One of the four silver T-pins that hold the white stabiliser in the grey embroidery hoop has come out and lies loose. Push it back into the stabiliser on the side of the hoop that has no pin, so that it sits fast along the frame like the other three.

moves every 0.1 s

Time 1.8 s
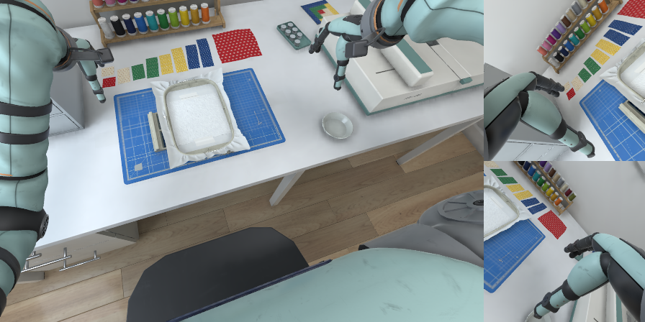C565 R543578335500600500468500595081t513490603i518589604m503590605e620535285 L429593335500600500531500405081t513510603i518411604m503411605e412595261

R500498498 L499498499
Rm500499500
Ri498500500m500484499
Ri496500500m500463488 L500499498
Ri496500500m501453468
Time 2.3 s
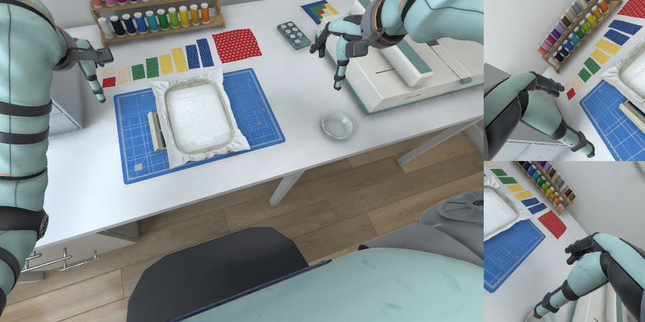C565 R543577335500600500468500595074t513490603i515589604m503563600e620535285 L429593335500600500531500405081t513510603i518411604m503411605e412595261

Ri497500500m502464463
Rm501483472
hold
Rm500498494
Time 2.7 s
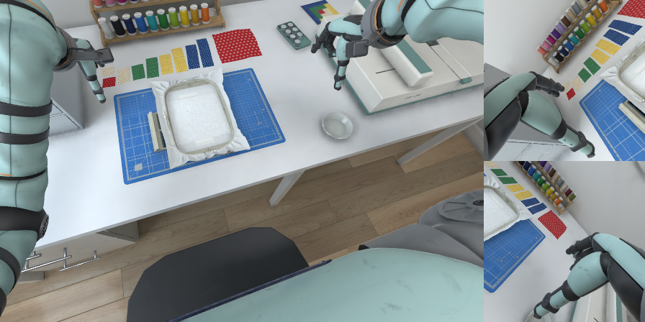C565 R543577335500600500468500595061t513490603i513589604m505537566e620535285 L429593335500600500531500405081t513510603i518411604m503411605e412595261

Rm500500496
R496506501t500506501i500495501
R489517504500499500500t500509500i499490498
R482527506t500512495i500488494
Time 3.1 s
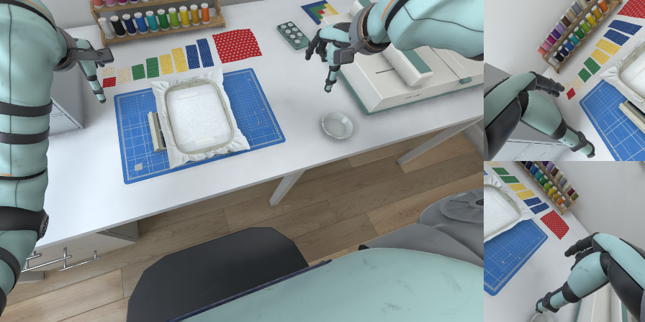C565 R540583337500600499468501595049t513496604i513580604m505537563e619541289 L429593335500600500531500405081t513510603i518411604m503411605e412595261

R478534507501498500500t500513488i500487486
R477537507501498500500t500511487i500489488
R479538506501498500500t500511491i500490493
R480539506501498500500t501511496i501489499
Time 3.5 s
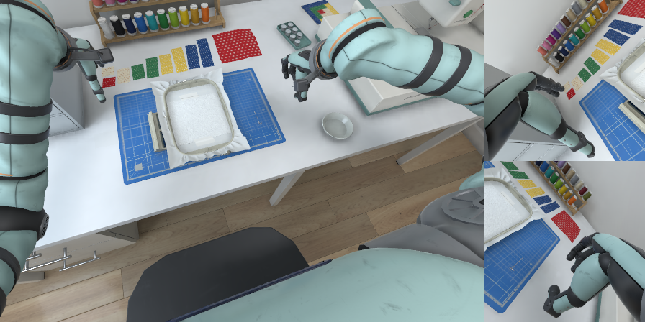C565 R530600340500600500465500594028t513511591i513566591m505537563e612560297 L429593335500600500531500405081t513510603i518411604m503411605e412595260

R481539506501498500500t501510498i502488500
R482540506t501511499i501488500
R485542505500498500500i501489500
R488541503i501495500
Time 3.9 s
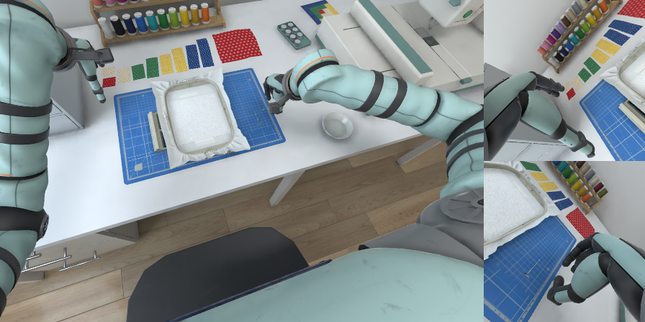C565 R523619343500600499462501592009t514523590i515552592m505537562e604576299 L429593335500600500531500405081t513510603i518411604m503411605e412595260

R491537502501498500500t501504500i501496500
R495531501t500506500
R498524500t500501499i501493497m500500499
R499515499t500499500i500499500m501500500
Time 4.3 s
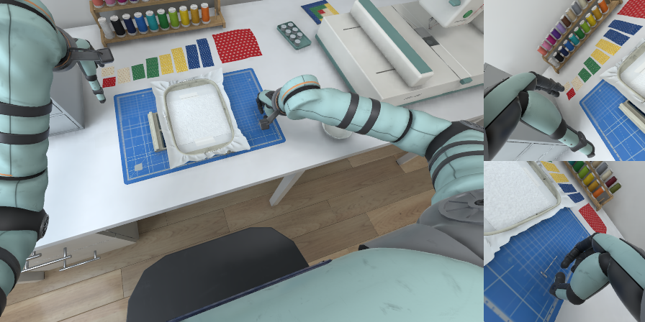C565 R521632344500600500461500592002t514527590i516547591m505537562e600585296 L429593335500600500531500405081t513510603i518411604m503411605e412595260

Rt500502500
Rt501502499i500499499
Rt501510495i501491494m500500498
Rt500502500i499501500m499500500
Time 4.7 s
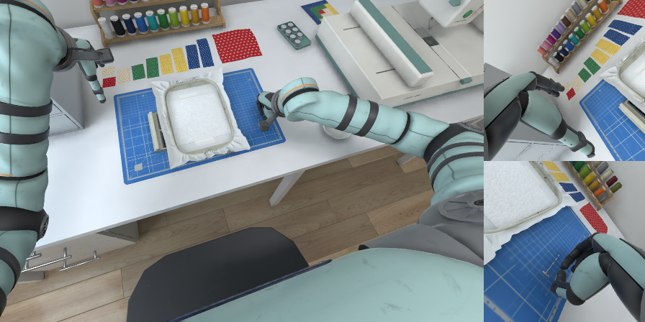C565 R521633344500600500461500592000t515532588i516544588m506537561e600586296 L429593335500600500531500405081t513510603i518411604m503411605e412595260

Ri499504502
hold
R500497499m500500501
hold
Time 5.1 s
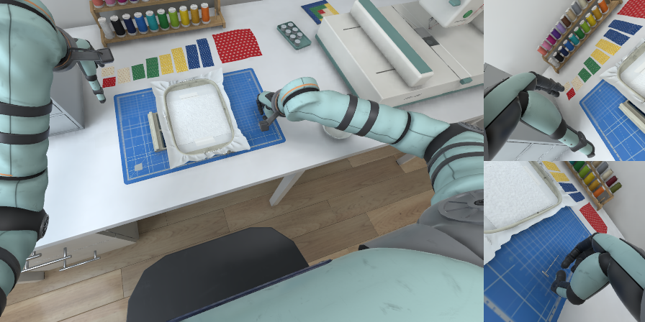C565 R521632344500600500461500592000t515530590i515549591m505537562e600585296 L429593335500600500531500405081t513510603i518411604m503411605e412595260

hold
R500499498
R499504494500499500500
R498509491
R498509492500499500500
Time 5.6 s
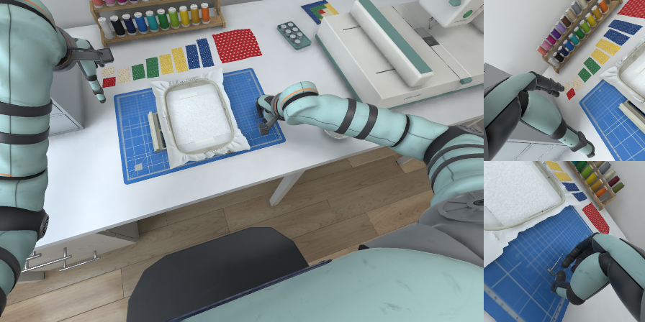C565 R520635342500600500460500592000t515530590i515549591m505537563e600587295 L429593335500600500531500405081t513510603i518411604m503411605e412595260

R499508495
R499504497
hold
hold
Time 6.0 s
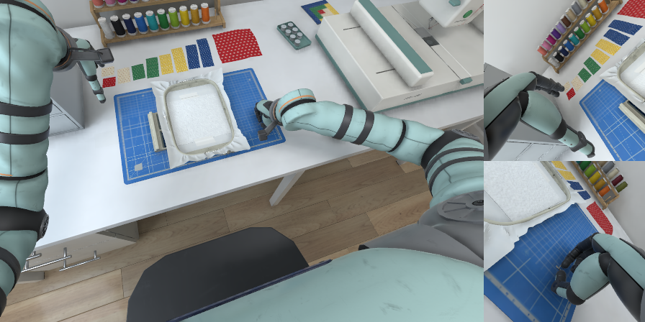C565 R520637341500600500459500591000t515530590i515549591m505537563e600588294 L429593335500600500531500405081t513510603i518411604m503411605e412595260

hold
R500499499
R500500500
R500501501
R500501501
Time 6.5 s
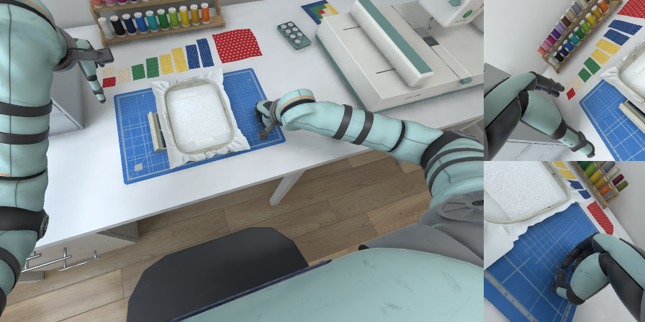C565 R520638341500600500459500591000t515530590i515549591m505537563e600588294 L429593335500600500531500405081t513510603i518411604m503411605e412595260

R500501501
R500501501
R500501501
R500501501
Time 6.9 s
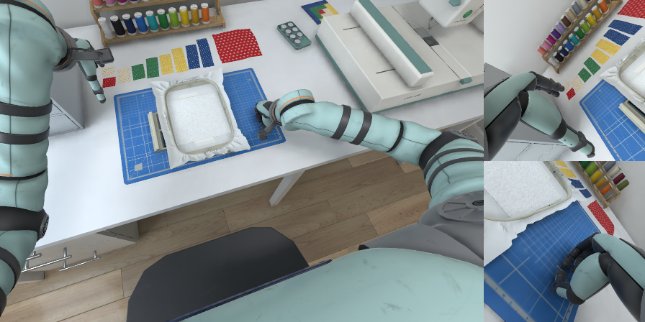C565 R520639342500600500459500591000t515530590i515549591m505537563e599589294 L429593335500600500531500405081t513510603i518411604m503411605e412595260

R500500501
R500500500
R500501500
R501502501
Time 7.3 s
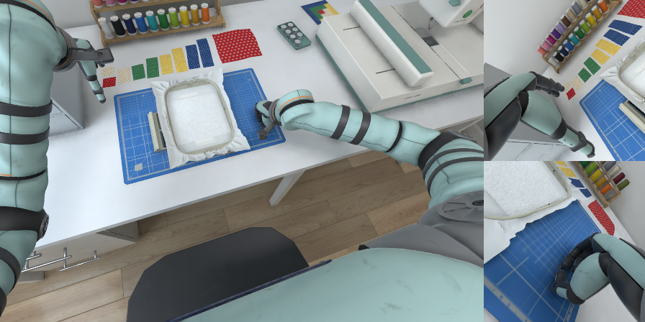C565 R520640343500600500459500591000t515530590i515549591m505537563e599589294 L429593335500600500531500405081t513510603i518411604m503411605e412595261

R501502501
R500498498i500501502
R500498498
Ri500501502
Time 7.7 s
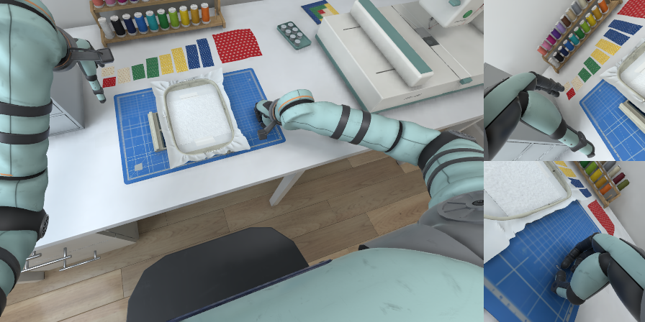C565 R520640343500600500459500591000t515530590i516548591m505537563e599589294 L429593335500600500531500405081t513510603i518411604m503411605e412595261

hold
hold
Ri499502501
Rt500504500i500496500
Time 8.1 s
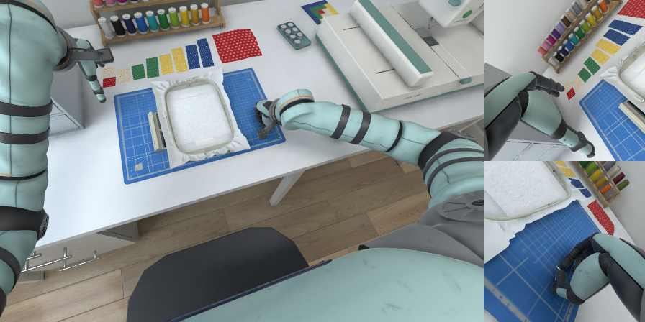C565 R520640343500600500459500591000t515530590i515549592m505537563e599589294 L429593335500600500531500405081t513510603i518411604m503411605e412595261

Rt500505500i500495500
hold
Rt500504500i501496500
Rt500501500i500499500
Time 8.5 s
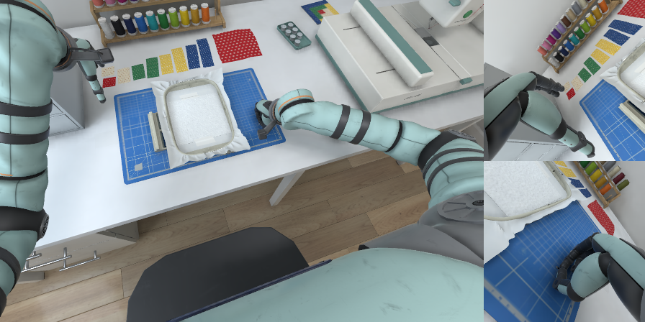C565 R520640343500600500459500591000t515534591i516545592m505536563e599589294 L429593335500600500531500405081t513510603i518411604m503411605e413595260

Rt500501499i500498499m500500499
R500500498500499500500t500500499m500500498
Rt501502498i501497498m500500497
Rt500500499i500499499m500500497
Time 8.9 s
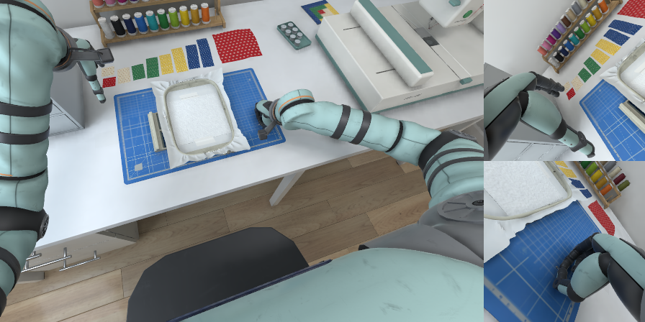C565 R520640343500600500459500591000t515534590i516544591m505537560e599589294 L429593335500600500531500405081t513510603i518411604m503411605e412595260

Rt500502499i500497499
Rt500502499m500500498
Rm500500498
hold
hold
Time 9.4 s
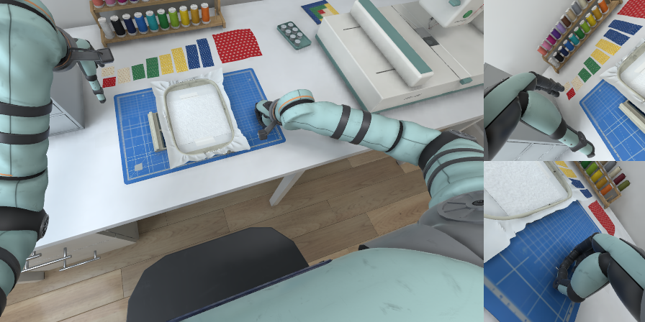C565 R520640343500600500459500591000t515534589i516544591m505537557e599589294 L429593335500600500531500405081t513510603i518411604m503411605e412595260

R500496499m500500499
R500493499
R496487500t501503499i501497499
R490483501t501504498i501496498m500500499
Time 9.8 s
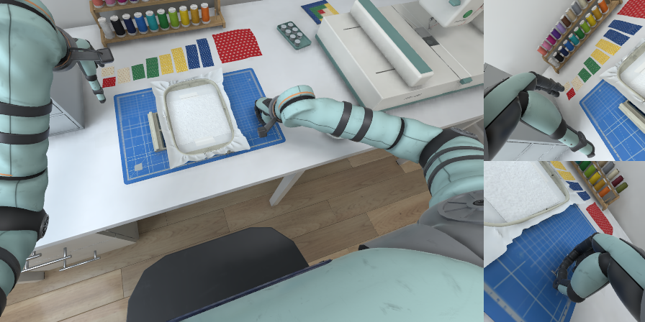C565 R519636343500600500459500591000t515534590i516543591m505537557e599588294 L429593335500600500531500405081t513510603i518411604m503411605e412595260

R481484503t500502499i500498499m500500498
R475488505500501500500
R471492506m500501500
R471495506m500500501
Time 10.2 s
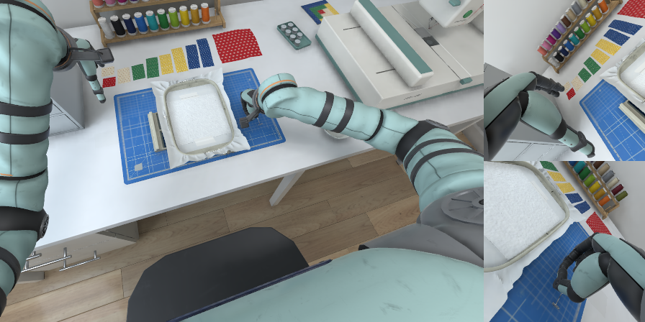C565 R508632346500600500459500591000t515534590i516543591m505537555e590590300 L429593335500600500531500405081t513510603i518411604m503411605e412595260

R473499505m500500502
R477502504
R483504503
R490506501
